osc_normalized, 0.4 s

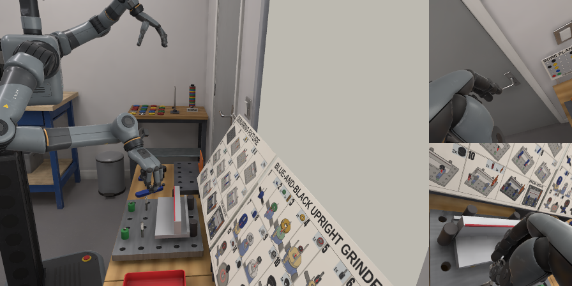R 372 -480 939, -1 -1 -100, 49 -87 1, 5, tips 17 36 123, 24 58 125, 6 57 125, -14 42 56. L 512 33 1384, 0 0 -100, -100 0 0, 96, tips 17 13 122, 29 -106 123, 6 -107 125, -18 -107 121. Base. Camera 159 -1385 1412, 41 85 -32, 91 -42 4

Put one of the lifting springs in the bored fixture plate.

[-0.269, -0.594, 0.045, 0.004, 0.000, -0.180, 1.00, 0.000, 0.000, 0.000, 0.000, 0.000, 0.000, 0.000, 0.000, 0.000, 0.000, 0.000, 0.000, 0.000, 0.000, 0.000, 0.000, 0.000, 0.000, -1.00, 0.000, 0.000, 0.000, 0.000, 0.000, 0.000, 0.000, 0.000, 0.000, 0.000, 0.000, 0.000, 0.000, 0.000, 0.000]
